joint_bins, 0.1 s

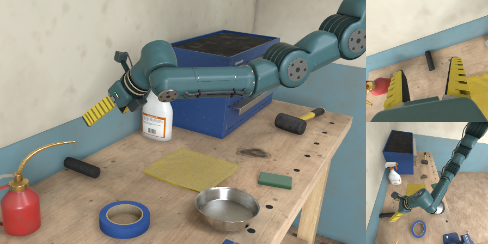R joints -50 27 27 37 -38 -66 -118, 522 351 1009, 70 -4 -72, -6 -100 0, 92. Torso joints 415. Base. Camera -126 1119 1386, 45 -82 -36, -86 -50 6

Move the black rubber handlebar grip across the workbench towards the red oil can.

128 128 127 127 128 129 129 255 121 128 128 128
